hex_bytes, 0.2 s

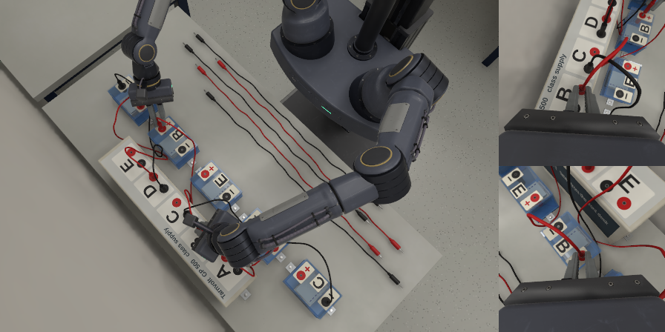R -255 1040 450, 7 86 -50, -99 0 -15, 11. L -117 986 136, -43 86 26, 52 0 85, 11. Base. Camera 1131, 0 96 29, 100 0 0

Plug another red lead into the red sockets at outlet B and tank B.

7E3807841800800800FFF7E3801831800800800FFB800800800
